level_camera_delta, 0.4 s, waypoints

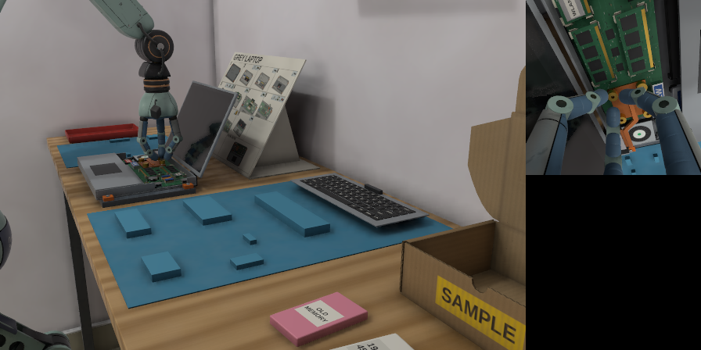R -249 297 1210, -1 100 -1, -93 0 38, 17, tips 0 -16 147, 14 8 146, -14 8 147. Base. Camera 345, 0 28 96, 100 2 0

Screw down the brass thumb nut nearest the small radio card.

R500506500501427500500i499500500m500500500 B500500500
